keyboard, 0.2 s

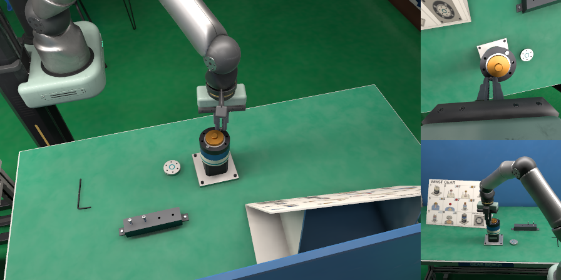R 16 682 573, 0 100 0, -100 0 -7, 7. Camera 827, -1 79 61, 100 2 0

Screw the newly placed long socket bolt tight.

> d2 s1 e22 x7
